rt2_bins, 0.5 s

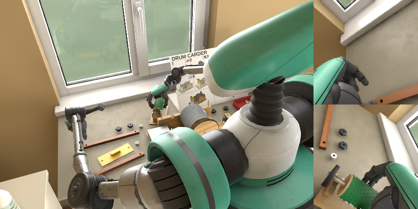R 647 -75 918, 1 -1 -100, 63 78 0, 48, tips 15 16 124, 24 79 125, 6 80 125, -10 41 57, -22 40 51. L 643 316 924, -1 1 -100, -100 -1 1, 17, tips 15 -24 125, 15 -70 125, 6 -43 74, -10 -40 66, -22 -39 60. Base. Camera -228 386 1655, 72 -37 -59, -49 -87 -5

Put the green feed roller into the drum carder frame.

0 125 132 179 106 145 152 165 128 128 128 128 128 128 128 128 128 128 129 127 128 128 128 128 128 128 128 128 128 208 128 128 128 128 128 128 128 128 128 128 128 128 128 128 128 128 128 128
